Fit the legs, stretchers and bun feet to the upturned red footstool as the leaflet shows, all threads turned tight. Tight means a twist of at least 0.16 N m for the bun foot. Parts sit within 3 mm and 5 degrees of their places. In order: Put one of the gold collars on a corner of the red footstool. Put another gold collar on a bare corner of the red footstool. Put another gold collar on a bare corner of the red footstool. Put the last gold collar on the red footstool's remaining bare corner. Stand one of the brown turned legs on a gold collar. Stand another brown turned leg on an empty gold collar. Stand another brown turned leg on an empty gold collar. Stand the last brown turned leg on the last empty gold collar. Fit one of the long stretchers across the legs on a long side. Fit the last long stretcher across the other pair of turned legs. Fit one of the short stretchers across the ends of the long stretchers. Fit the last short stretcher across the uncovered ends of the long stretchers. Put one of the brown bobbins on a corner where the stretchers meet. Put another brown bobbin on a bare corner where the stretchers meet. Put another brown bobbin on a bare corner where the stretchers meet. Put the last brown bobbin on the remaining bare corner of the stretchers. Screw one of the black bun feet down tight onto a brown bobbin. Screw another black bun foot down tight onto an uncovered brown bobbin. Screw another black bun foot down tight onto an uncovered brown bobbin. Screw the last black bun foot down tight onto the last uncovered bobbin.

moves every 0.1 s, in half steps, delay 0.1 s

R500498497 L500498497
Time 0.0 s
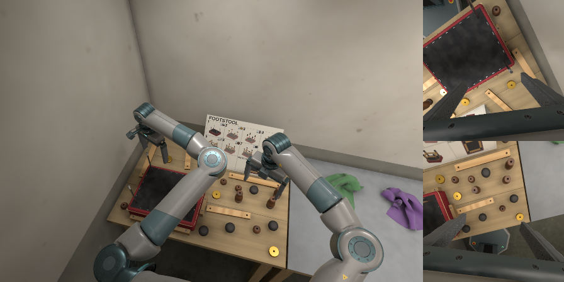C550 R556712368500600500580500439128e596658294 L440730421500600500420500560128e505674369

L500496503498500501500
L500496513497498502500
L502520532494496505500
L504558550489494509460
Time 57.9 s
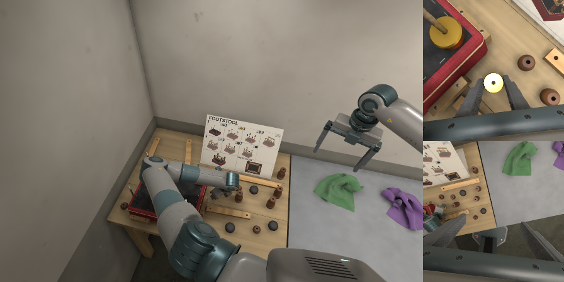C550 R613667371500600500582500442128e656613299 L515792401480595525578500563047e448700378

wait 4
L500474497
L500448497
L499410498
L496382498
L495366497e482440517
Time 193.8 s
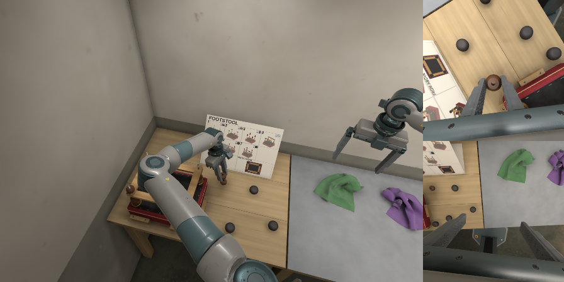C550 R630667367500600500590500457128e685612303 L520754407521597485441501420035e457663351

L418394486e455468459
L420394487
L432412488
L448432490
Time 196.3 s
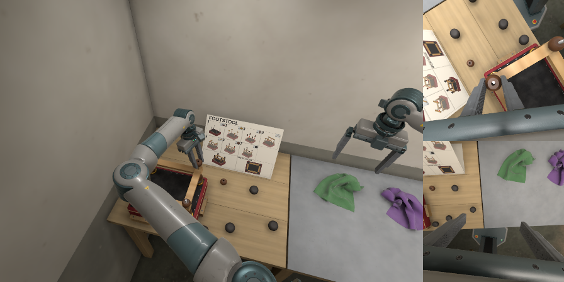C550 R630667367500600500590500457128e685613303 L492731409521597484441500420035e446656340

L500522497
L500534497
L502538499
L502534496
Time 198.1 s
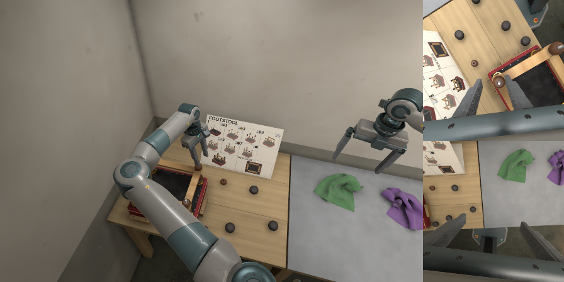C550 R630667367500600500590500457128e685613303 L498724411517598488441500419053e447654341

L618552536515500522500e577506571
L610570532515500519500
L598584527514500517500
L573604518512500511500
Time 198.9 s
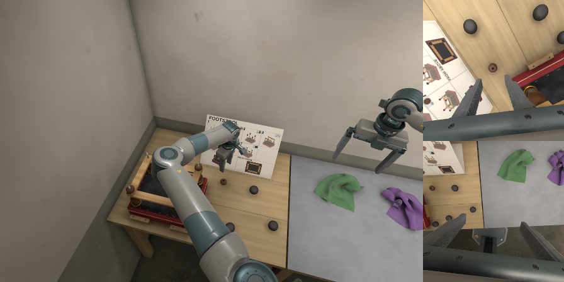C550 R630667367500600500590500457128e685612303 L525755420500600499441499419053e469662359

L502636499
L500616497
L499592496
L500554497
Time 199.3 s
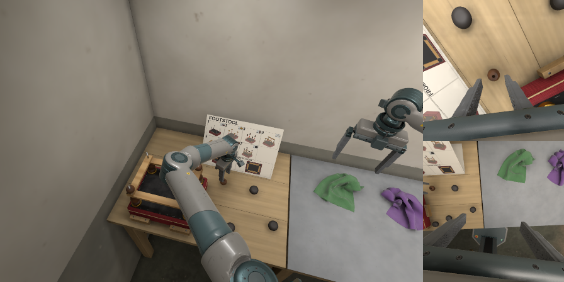C550 R630667367500600500590500457128e685613303 L526777420500600499441499419053e475671362

hold
L500504497
hold
hold
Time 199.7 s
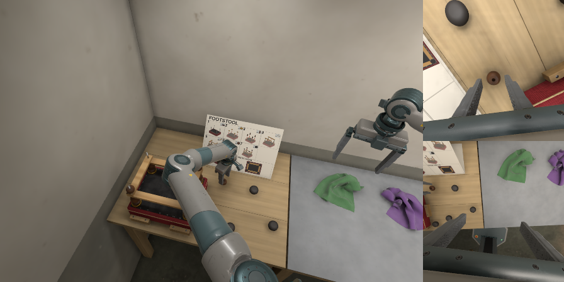C550 R630667367500600500590500457128e685613303 L526783420500600500441500419053e476675362

L500506497
L502518496
L502530496
L502534496
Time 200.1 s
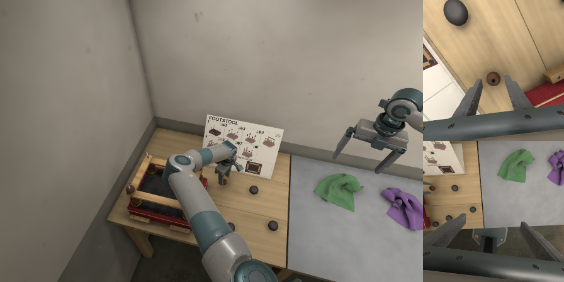C550 R630667367500600500590500457128e685613303 L526785420500600500441500419053e477676362

L500534497
L500528497
L500518497
L500508497
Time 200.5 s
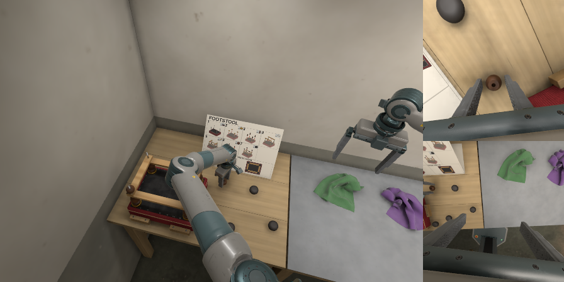C550 R630667367500600500590500457128e685613303 L526791420500600500441500419053e479679362

hold
L502498499500500500460
L502496499500500500460
L500496497500500500463
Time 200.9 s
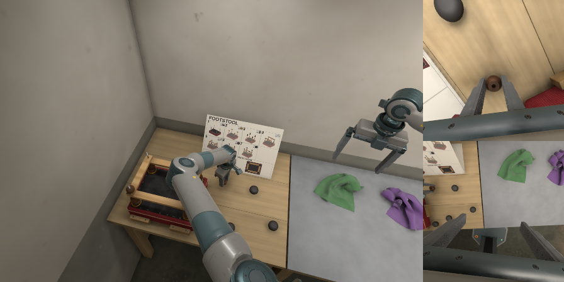C550 R630667367500600500590500457128e685613303 L526792420500600500441500419036e479680362

hold
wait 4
L502474496
L502448496
L499410498
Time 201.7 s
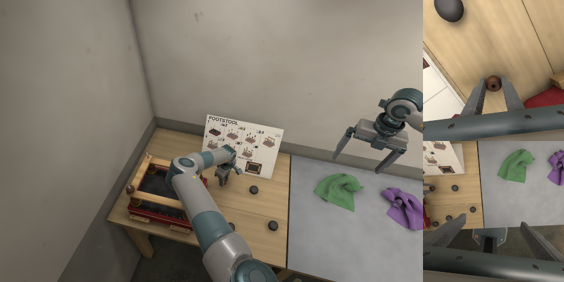C550 R630667367500600500590500457128e685613303 L526791420500600500441500419036e479679362

L496384498
L492364499e467434493
L485360497
L480362498
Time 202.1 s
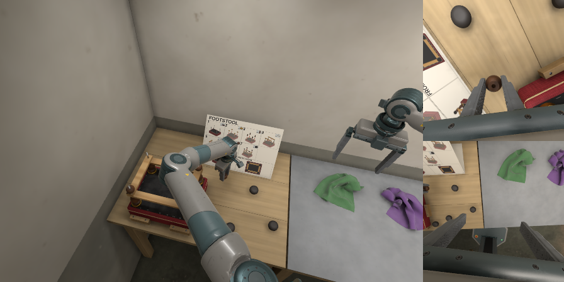C550 R630667367500600500590500457128e685613303 L525773420500600501441501419036e473671361

L473364498
L464366500
L452368500
L440376502
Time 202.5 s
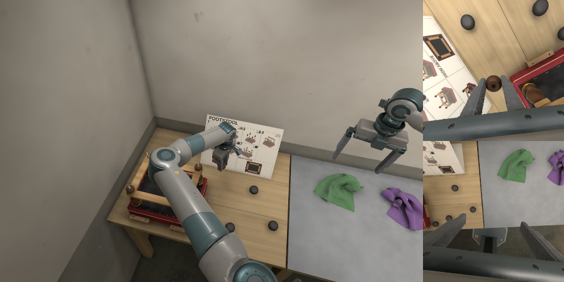C550 R630667367500600500590500457128e685613303 L520750420500600500441501419036e466661357

L423386503
L407402505
L393418506e464470467
L381442508
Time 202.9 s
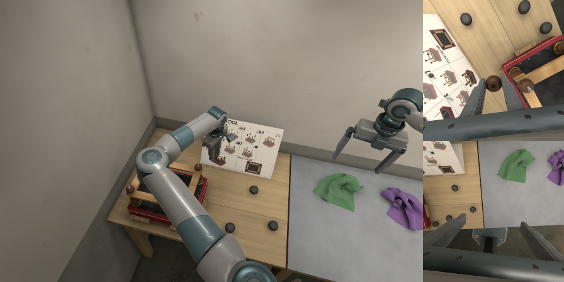C550 R630667367500600500590500457128e685613303 L508730421501600500441500419036e458654352

L371462508
L365480507
L364488509
L364494509
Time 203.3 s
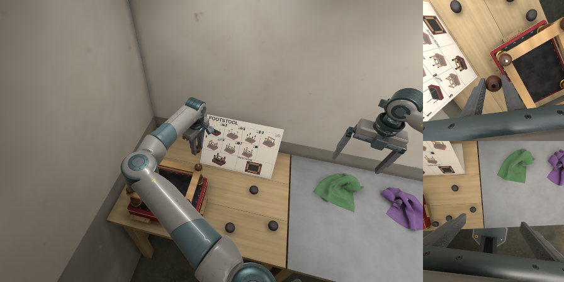C550 R630667367500600500590500457128e685613303 L487723423501600500441500419036e451652345

L363496507
L364496509
L363496507
L364498509
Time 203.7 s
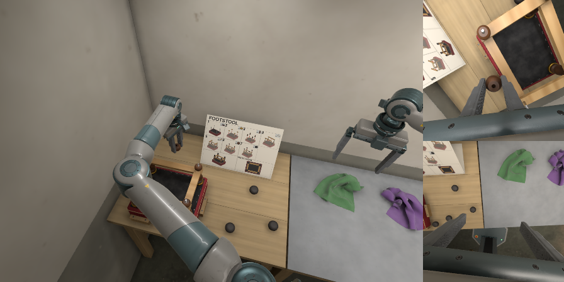C550 R630667367500600500590500457128e685613303 L463722425501600499441500419036e447653341

L365500507
L368504508
L374508508
L395516507
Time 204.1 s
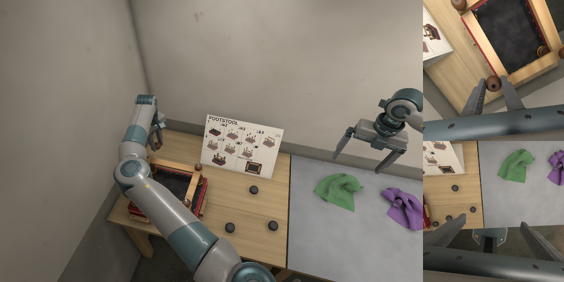C550 R630667367500600500590500457128e685613303 L439723427501600499441500419036e448653342

L421524504
L453520502
L479512499
L495502497
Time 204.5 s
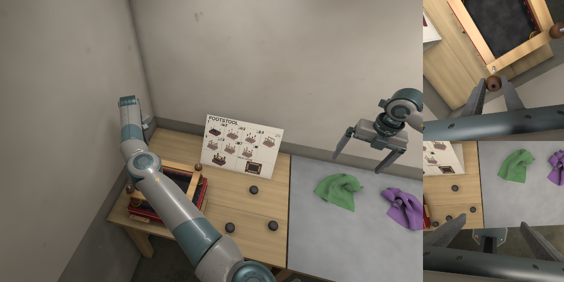C550 R630667367500600500590500457128e685613303 L424727429501600500441500419036e455655349

hold
hold
hold
hold
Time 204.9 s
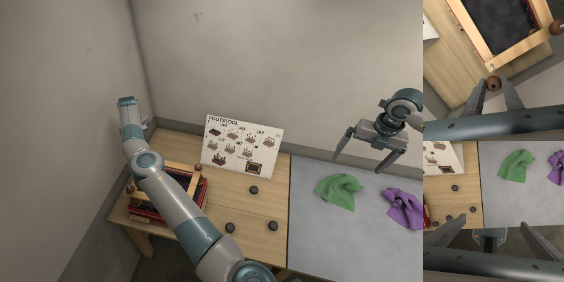C550 R630667367500600500590500457128e685613303 L422727429500600500441500419036e456656350

hold
L507496492
hold
hold
L505496493
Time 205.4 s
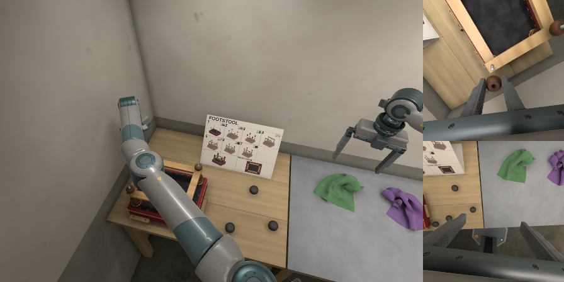C550 R630667367500600500590500457128e685613303 L423727429500600500441500419036e455656349

hold
L503496495
hold
L507496492
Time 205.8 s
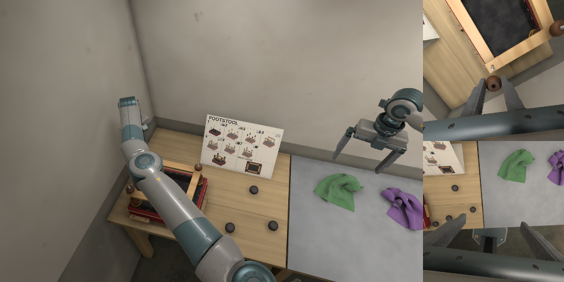C550 R630667367500600500590500457128e685613303 L423727429500600500441500419036e455656349

L521496481
L533496471
L535496467e455492456
L527496473
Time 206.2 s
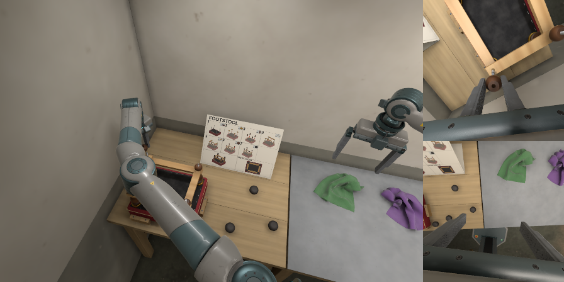C550 R630667367500600500590500457128e685613303 L426727426499600500441500419036e450655345

L518500483
L509506493
L505508496
L503510498
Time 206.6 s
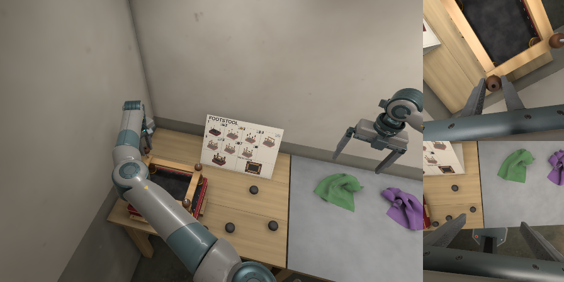C550 R630667367500600500590500457128e685612303 L429728424500600500441500419036e446654340

L502510496
L501510494
hold
hold
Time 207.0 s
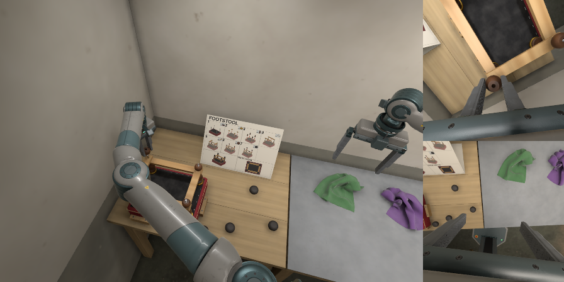C550 R630667367500600500590500457128e685612303 L429730424500600500441500419036e446655340

hold
hold
hold
hold
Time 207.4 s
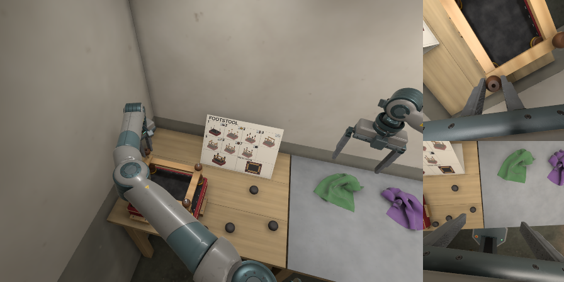C550 R630667367500600500590500457128e685612303 L429731424500600500441500419035e446655340

L502496496
L502500496
L503512498
L502524496
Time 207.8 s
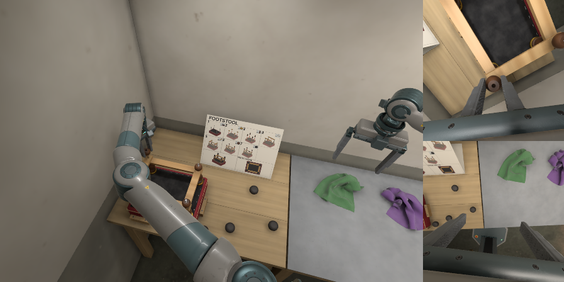C550 R630667367500600500590500457128e685612303 L429731424500600500441500419035e446655340

L502534496
L502538496
L503534495
L503536495500500500514
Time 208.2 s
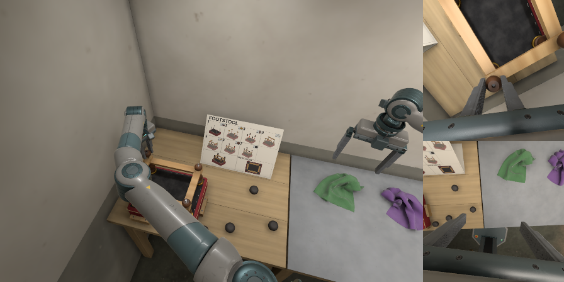C550 R630667367500600500590500457128e685612303 L429735424500600501441501419035e446657341

L502534496
hold
hold
hold
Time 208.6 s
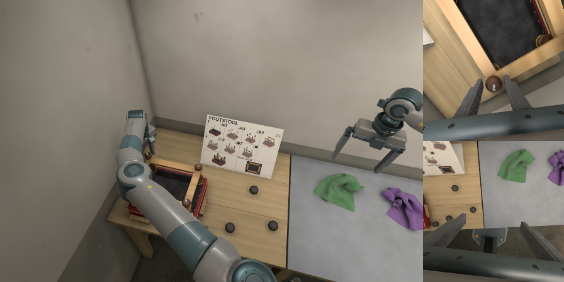C550 R630667368500600499590500457128e685613303 L429741425500600500441500419049e447658341

hold
L502496496
hold
hold
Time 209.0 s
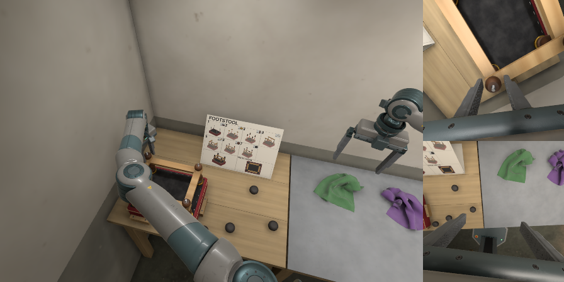C550 R630667367500600500590500457128e685612303 L429740424500600500441500419049e447658341

hold
hold
hold
hold
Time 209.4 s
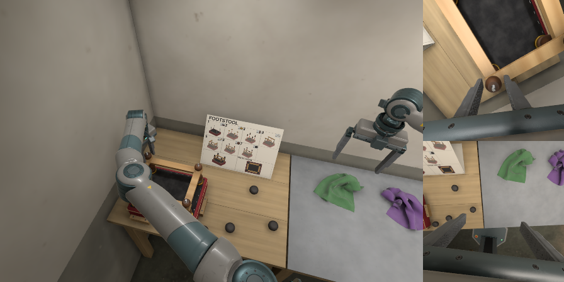C550 R630667367500600500590500457128e685612303 L429740424500600500441500419049e447658341

L500496497
hold
L500496497
hold
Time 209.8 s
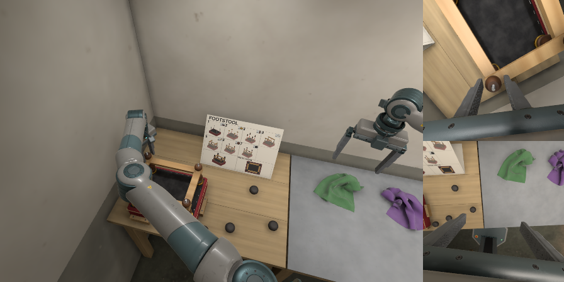C550 R630667367500600500590500457128e685612303 L429740424500600500441500419049e447658341

hold
L501472494
L505448493
L526426482500490500500
L551424465500478500500
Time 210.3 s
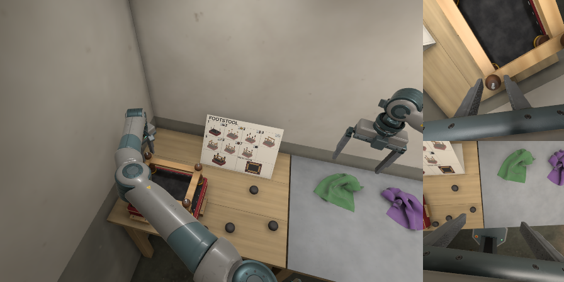C550 R630667367500600500590500457128e685612303 L429736424500600501441501419049e446657340

L577442446500466500500
L596468434500458500515
L606490428499454498500
L610504426499452498500
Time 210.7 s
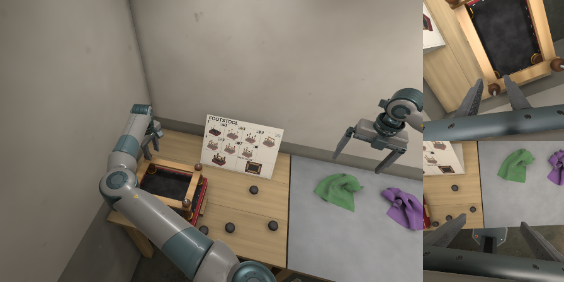C550 R630667367500600500590500457128e685612303 L440726417499600501455501411051e439654331

L612510426498452497500
L612512426498452497500
L612512426498452497500
L612512426499452498500
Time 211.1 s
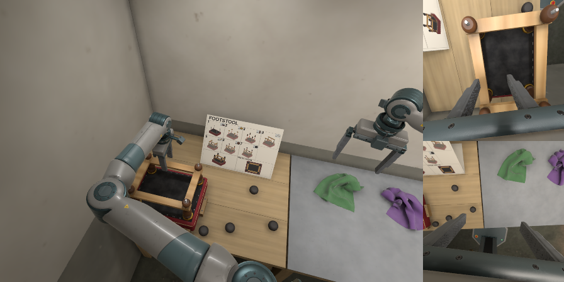C550 R630667367500600500590500457128e685613303 L458728406499600501482501402064e434654323

L612512426499452498500
L612512426499452498500
L612512426498452497500
L612512426500452497500
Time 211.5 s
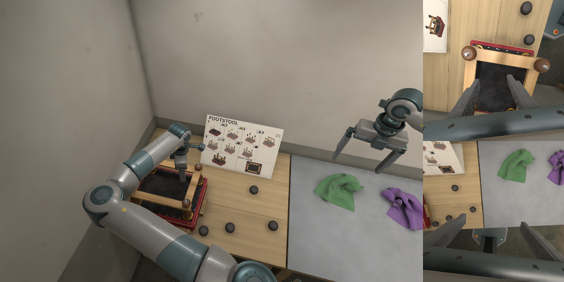C550 R630667367500600500590500457128e685612303 L477730393499600501510501401064e432654321

L612512426500452497500
L612512426499452498500
L612512426498452497500
Re495504504 L611512427499452498500e530502548
